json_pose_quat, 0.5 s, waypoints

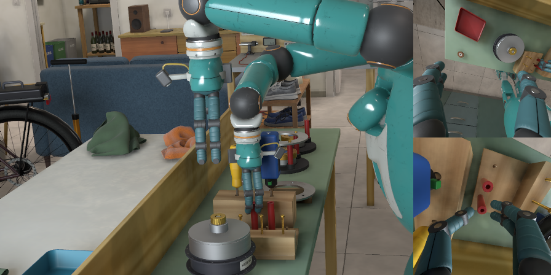R 426 47 79, 0 7 -100, -19 98 7, 29, tips 0 -23 146, 12 23 147, -12 22 147. L 477 402 330, -1 0 -100, 0 -100 0, 126, tips 0 75 145, 12 -74 147, -12 -74 147. Base. Camera 385 1495 637, 9 -96 -26, -100 -7 -7
{"right": {"position": [0.426, 0.047, 0.079], "rotation": [0.002, -0.097, 0.995, 0.033], "gripper": 0.029, "thumb": [0.000, -0.023, 0.146], "index": [0.012, 0.023, 0.147], "middle": [-0.012, 0.022, 0.147]}, "left": {"position": [0.477, 0.402, 0.330], "rotation": [0.001, -1.000, -0.001, 0.003], "gripper": 0.126, "thumb": [0.000, 0.075, 0.145], "index": [0.012, -0.074, 0.147], "middle": [-0.012, -0.074, 0.147]}, "base": [0.000, 0.000, 0.000]}

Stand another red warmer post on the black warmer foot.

{"right": {"position": [0.426, 0.047, 0.080], "gripper": 0.013, "thumb": [0.000, -0.015, 0.146], "index": [0.012, 0.013, 0.147], "middle": [-0.012, 0.014, 0.147]}}
